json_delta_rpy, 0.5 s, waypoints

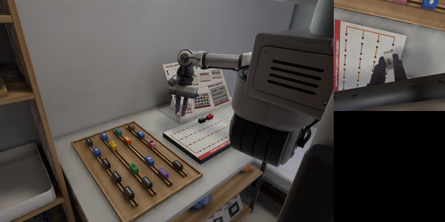R 673 -187 122, -9 18 -98, 90 43 0, 17. Base. Camera 96 345 522, 70 -56 -45, -61 -79 2

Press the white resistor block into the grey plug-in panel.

{"arm": {"position": {"x": 2.1, "y": -71.0, "z": -11.6}, "rotation": {"roll": -0.2, "pitch": -0.3, "yaw": -20.6}, "grip": 0.00}, "base": {"forward": -0.2, "left": -0.2, "turn_left": 0.0}}
